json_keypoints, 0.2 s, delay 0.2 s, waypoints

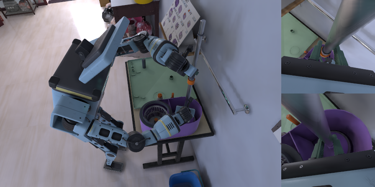R 626 53 907, 10 70 -70, 99 -15 0, 24. L 630 61 1245, 49 49 -72, 70 -71 0, 33. Base. Camera 511 -683 1959, -15 62 -77, 99 14 -7
{"right": {"points": [613.7, -31.6, 991.7, 604.5, 56.2, 907.5, 647.9, 49.6, 907.3]}, "left": {"points": [571.0, 1.9, 1331.0, 648.6, 42.1, 1244.5, 611.3, 79.7, 1244.7]}, "base": [0.0, 0.0, 0.000]}

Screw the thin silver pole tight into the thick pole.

{"right": {"points": [613.7, -30.5, 992.3, 616.2, 54.6, 907.2, 636.6, 51.5, 907.1]}, "left": {"points": [574.7, -2.7, 1330.6, 649.6, 42.4, 1244.3, 609.9, 77.5, 1244.4]}, "base": [-0.4, -0.1, 0.000]}
